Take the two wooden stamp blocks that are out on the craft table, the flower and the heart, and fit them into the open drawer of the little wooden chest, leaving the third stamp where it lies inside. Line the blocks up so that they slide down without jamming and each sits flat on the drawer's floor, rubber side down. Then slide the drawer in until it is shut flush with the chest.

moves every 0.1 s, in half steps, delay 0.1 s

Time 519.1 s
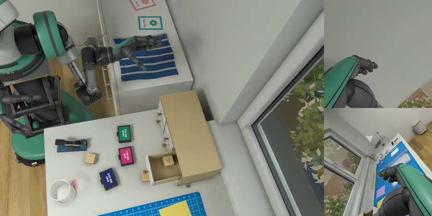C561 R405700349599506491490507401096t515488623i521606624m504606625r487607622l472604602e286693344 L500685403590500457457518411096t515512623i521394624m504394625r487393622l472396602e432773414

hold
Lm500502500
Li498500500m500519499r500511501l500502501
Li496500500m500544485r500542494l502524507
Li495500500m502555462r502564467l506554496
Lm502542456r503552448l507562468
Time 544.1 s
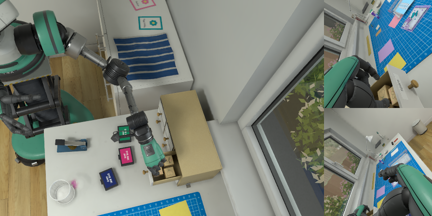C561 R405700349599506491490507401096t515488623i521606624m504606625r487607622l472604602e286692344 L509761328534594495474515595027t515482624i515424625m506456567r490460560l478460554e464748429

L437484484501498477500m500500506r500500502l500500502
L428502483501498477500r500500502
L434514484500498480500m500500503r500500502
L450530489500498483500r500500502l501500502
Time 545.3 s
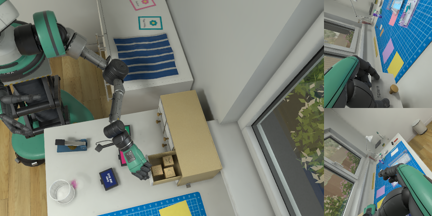C561 R405700349599506490490507401096t515488623i521606624m504606625r487607622l472604602e286693344 L501771326557582497476520595027t516483624i515424625m506456574r490460566l478460559e462754433

L555498515t499500500
L569500517i500499500
L576500519
L578498520
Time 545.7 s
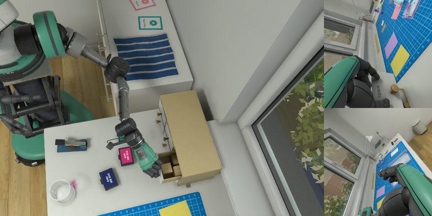C561 R405700349599506490490507401096t515488623i521606624m504606625r487607622l472604602e286693344 L512771329557582497476520595028t516483624i515424625m506456574r490460566l478460559e464752434

L576498519
L562500517
L545500512t498500500
L525500507
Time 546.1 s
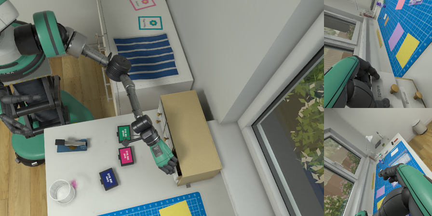C561 R405700349599506491490507401096t515488623i521606624m504606625r487607622l472604602e286693344 L526771332557582497476520595028t516482624i515423625m506456574r490460566l478460559e465749435

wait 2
Lt498501500
L500498500
L503498500
L504498502
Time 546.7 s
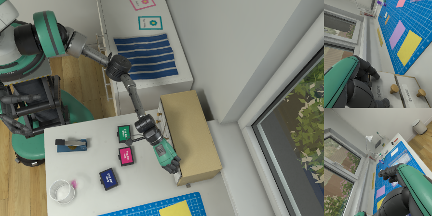C561 R405700349599506491490507401096t515488623i521606624m504606625r487607622l472604602e286693344 L528771333557582496476521595028t515483624i515423625m506456574r490460566l478460559e465748435

L504500502
L504500502
hold
L503498500
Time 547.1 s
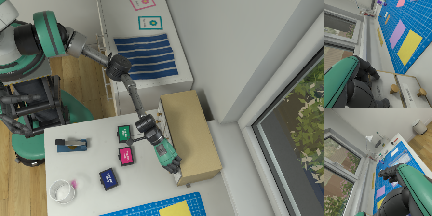C561 R405700349599506490490507401096t515488623i521606624m504606625r487607622l472604602e286693344 L529771333557582496476521595028t515483624i515423625m506456574r490460566l478460559e465748435

hold
L504500502
hold
L504500502
L504500502
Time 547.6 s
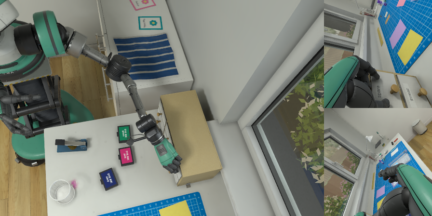C561 R405700349599506490490507401096t515488623i521606624m504606625r487607622l472604602e286693344 L530771333557582496476521595028t516483624i515423625m506456574r490460566l478460559e465748435

L507500503
hold
L510500503
hold
L501500502t496499500i499500500
L500502500
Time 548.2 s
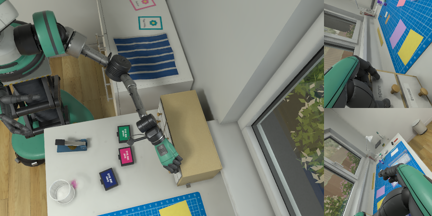C561 R405700349599506490490507401096t515488623i521606624m504606625r487607622l472604602e286693344 L530770333557582496476520595028t517483624i516424625m506456574r490460566l478460559e465748434

hold
hold
L504500502
Lt496499500
L500500503
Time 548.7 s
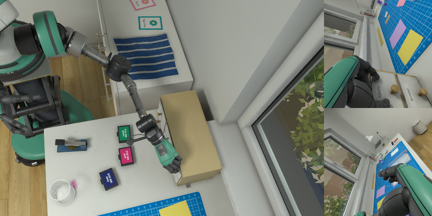C561 R405700349599506491490507401096t515488623i521606624m504606625r487607622l472604602e286693344 L530771333557582496476520595028t516483625i515424625m506456574r490460566l478460559e465748434

L483496500497500500500
L463490497496502501500t496503500i500497500
L438482500492508506500t500509500i500492500
L421472507487510509500t502511500i500489500
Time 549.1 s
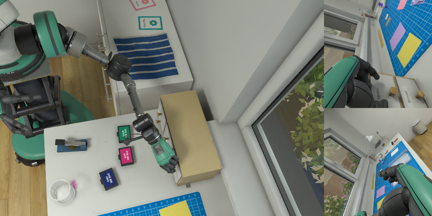C561 R405700349599506491490507401096t515488623i521606624m504606625r487607622l472604602e286693343 L525770333556582494477522595029t512483625i515422625m506456574r490460566l478460559e465749436

L415466515485512511500t503509500i500492500
L420466518485510511500
L435470520489510508500
L453478514492508506500
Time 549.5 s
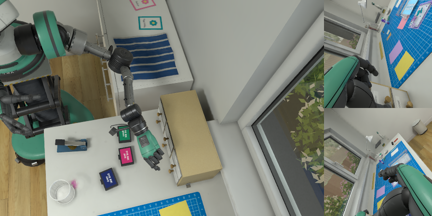C561 R405700349599506491490507401096t515488623i521606624m504606625r487607622l472604602e286693344 L508763335550585482482531593044t514494625i515413625m506456574r490460566l478460559e467749446

L474486509495504504500
L490496503
hold
hold
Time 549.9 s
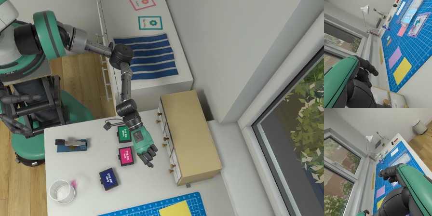C561 R405700349599506491490507401096t515488623i521606624m504606625r487607622l472604602e286693344 L503761336548585478484533593045t515494625i515413625m506456574r490460566l478460559e467748451

hold
hold
hold
hold
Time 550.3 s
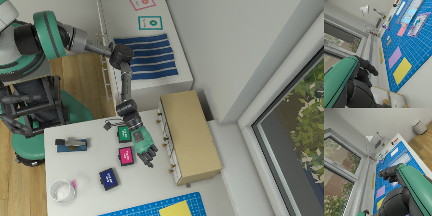C561 R405700349599506490490507401096t515488623i521606624m504606625r487607622l472604602e286693344 L504761336548585478484533593045t515494625i515413625m506456574r490460566l478460559e467748451

hold
hold
hold
hold
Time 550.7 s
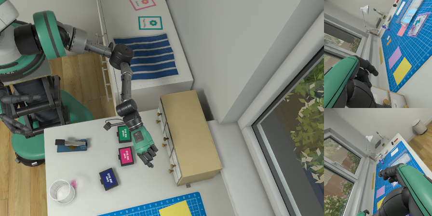C561 R405700349599506490490507401096t515488623i521606624m504606625r487607622l472604602e286693344 L504761336548585478484533593045t515494625i515413625m506456574r490460566l478460559e467748451

done
